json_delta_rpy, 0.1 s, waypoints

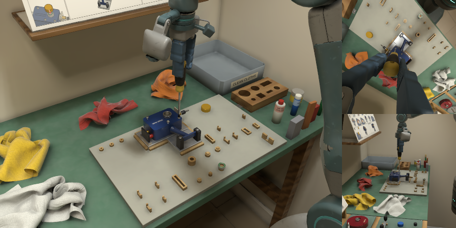R 579 -97 255, 3 2 -100, -30 95 1, 32. Base. Camera 13 436 695, 59 -53 -60, -66 -75 0

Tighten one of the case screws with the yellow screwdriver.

{"arm": {"position": {"x": -1.9, "y": -1.3, "z": 0.6}, "rotation": {"roll": 0.2, "pitch": 0.0, "yaw": 5.6}, "grip": 0.26}, "base": {"forward": -0.7, "left": 0.0, "turn_left": 0.0}}
